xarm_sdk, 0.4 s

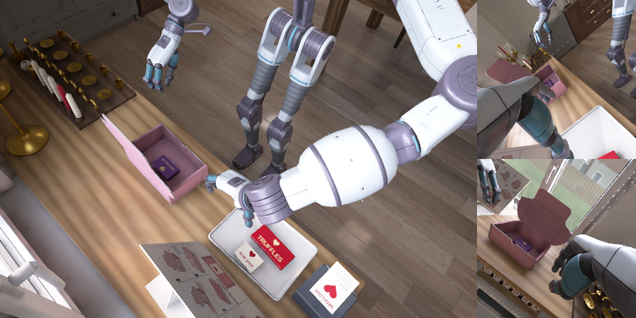R 494 -147 914, 21 3 -98, 97 14 21, 18, tips 22 39 153, 30 78 154, 6 77 154. L 641 312 885, 6 -2 -100, 10 100 -1, 119, tips 22 14 152, 30 -130 153, 6 -131 154. Camera 956 563 1720, -44 -34 -83, -68 73 6
right.set_servo_cartesian([493.5, -147.0, 913.7, 168.1, 0.2, 98.0])
right.set_gripper_position(132)
right.move_thumb(21.7, 38.5, 152.9)
right.move_index(30.3, 77.6, 154.2)
right.move_middle(5.6, 77.2, 154.4)
left.set_servo_cartesian([641.0, 311.7, 884.7, -179.3, 3.4, 174.4])
left.set_gripper_position(850)
left.move_thumb(21.8, 14.3, 151.7)
left.move_index(30.1, -130.0, 153.5)
left.move_middle(5.6, -130.7, 154.2)

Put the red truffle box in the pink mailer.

right.set_servo_cartesian([493.6, -147.0, 913.9, 168.1, 0.2, 98.0])
right.move_thumb(21.8, 38.2, 153.0)
right.move_index(30.3, 77.8, 154.2)
right.move_middle(5.6, 77.6, 153.7)
left.set_servo_cartesian([624.2, 422.0, 861.0, -179.6, 3.2, 173.9])
left.move_thumb(21.8, 14.4, 151.2)
left.move_index(30.0, -129.8, 153.4)
left.move_middle(5.7, -130.0, 153.9)
